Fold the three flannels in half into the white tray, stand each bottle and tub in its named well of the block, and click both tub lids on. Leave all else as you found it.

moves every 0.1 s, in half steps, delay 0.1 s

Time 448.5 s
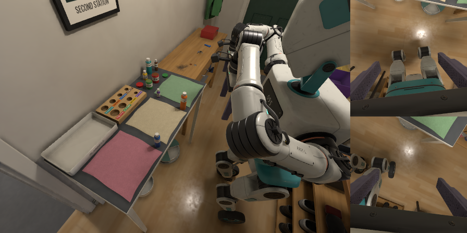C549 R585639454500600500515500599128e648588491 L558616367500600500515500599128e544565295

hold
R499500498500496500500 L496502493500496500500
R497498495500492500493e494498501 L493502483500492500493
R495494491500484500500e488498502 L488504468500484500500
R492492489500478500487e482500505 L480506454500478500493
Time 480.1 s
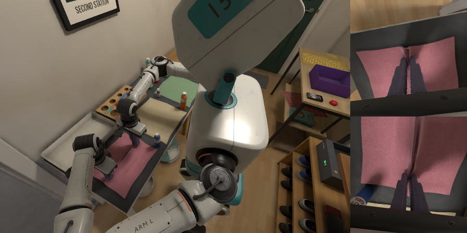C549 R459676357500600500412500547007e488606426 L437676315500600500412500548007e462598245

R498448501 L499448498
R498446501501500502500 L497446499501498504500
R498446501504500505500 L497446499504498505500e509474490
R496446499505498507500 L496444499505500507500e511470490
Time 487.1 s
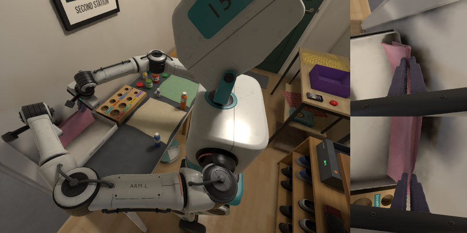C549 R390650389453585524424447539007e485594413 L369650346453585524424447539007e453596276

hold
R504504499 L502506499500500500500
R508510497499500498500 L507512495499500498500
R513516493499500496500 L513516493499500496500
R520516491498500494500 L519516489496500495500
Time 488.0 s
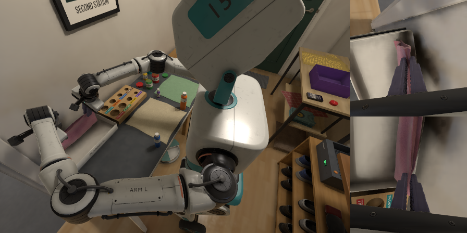C549 R398655385460589520421455541007e485596416 L377655342460589521421455541007e454596272

R531520485496500489500 L531520485493500487500
R529522485494500489500 L529522485493500487500
R527524486493500487500 L527526486494500489500
R526526489495500487500 L527528486494500489500
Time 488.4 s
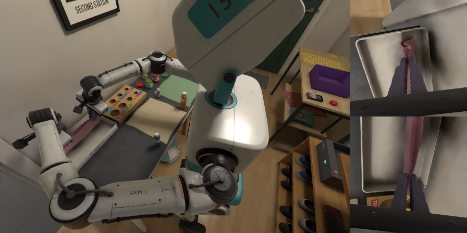C549 R404659382466592517418462542007e485597417 L382660339466593517418462542007e454596271

R525530487493500487500 L525528487493500486500
R523530488493500486500 L523528488493500486500
R522530490493500486500 L522530490493500486500
R522530490493500486500e498510494 L521532488493500486500e500506511
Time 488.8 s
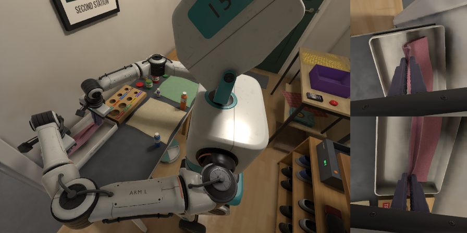C549 R409666379476596512414473544007e485601417 L388666337475596513414472544007e454598271

R520530491493500486500 L519532489493500486500e496508518
R518532491493500487500 L518530491493500486500
R516532492493500487500 L516530492493500487500
R514528493496500489500 L513528493494500489500
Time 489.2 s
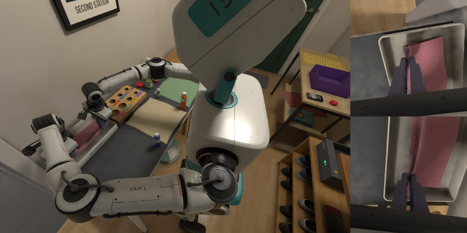C549 R413674377486599507412485545007e484604415 L392674334486599507412485545007e453601275

R511522494497500491500 L509522497495500491500
R506514498498500494500 L508516497
R504508499499500496500 L504508499499500496500
L501502497499500498500
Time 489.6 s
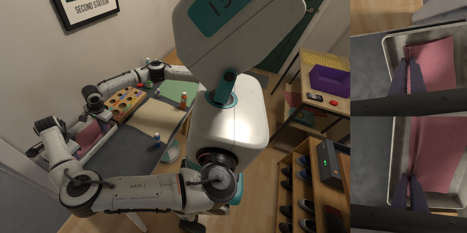C549 R415677376491599505411490545007e484607413 L394677333491599505411490545007e453603277

L500500500
hold
R500500500500500500524 L500500500500500500524
hold
hold
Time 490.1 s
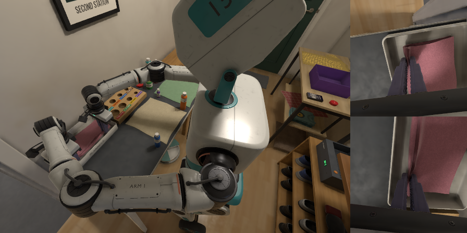C549 R415677376491599505411489545007e484607413 L394677333491599505411489545010e453603277

hold
hold
hold
hold
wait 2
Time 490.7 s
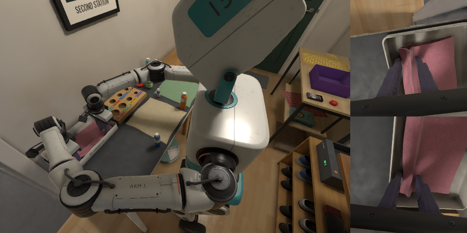C549 R415677376491599505411490545031e484607413 L394677333491599505411490545031e453603277

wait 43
R500488500 L500488500
R500474500 L500472500
R500458500 L500456500499500498500
R502446499497500499500 L502448499
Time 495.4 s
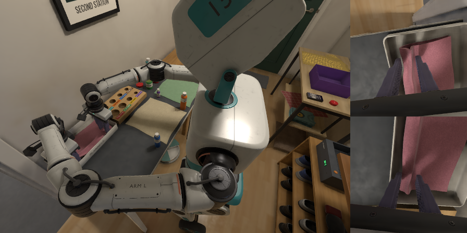C549 R415673376491599505411490545031e484605413 L394673333491599505411490545031e453601277

R504442499497500497500 L504444501499500498500
R507444502 L506444500
R514446504499500498500 L514446504499500496500
R525448506e506468523 L525448506
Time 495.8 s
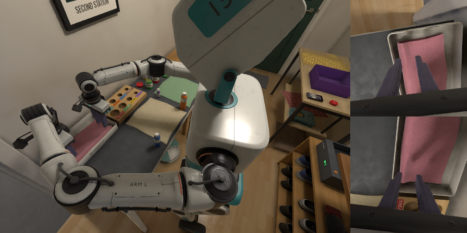C549 R417659376492600503411492545031e484598415 L395659334493600504411492545031e453594278

R539450509499500496500 L539450509497500497500
R549452512499500496503 L548452509497500499503
R553458513499500496500 L553458511499500498500
R555466510 L555466510499500496500
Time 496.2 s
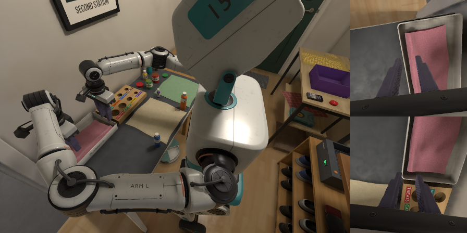C549 R425650378493600503411493545031e487594422 L404650335494600503411493545031e454590275

R546476509 L546476509
R532484508 L532484508
R518492504 L518492504
hold
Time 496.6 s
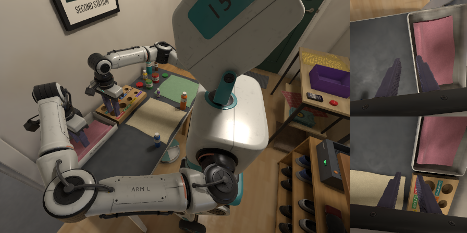C549 R434645380494600503411494545034e490592430 L413645337495600502411494546034e455587272

hold
R498502501499500498500
hold
hold
